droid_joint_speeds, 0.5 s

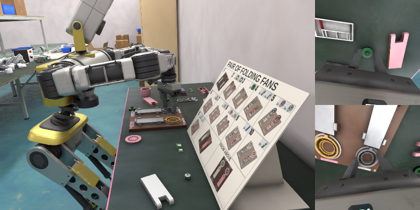R joints 99 -2 -97 87 -81 83 45, 374 94 783, 0 1 -100, -69 73 0, 56. L joints 91 76 -91 130 90 -90 -23, 327 287 774, 0 0 -100, -97 -23 0, 34. Torso joints 228. Base. Camera 512 -915 1155, -18 93 -33, 98 17 -5

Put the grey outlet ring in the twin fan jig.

[0.00, 0.00, 0.00, 0.00, 0.00, 0.00, 0.00, 0.37, 0.00, -0.01, 0.00, -0.01, 0.00, 0.00, 0.00, 0.96, 0.000, 0.000, 0.000, 0.000]
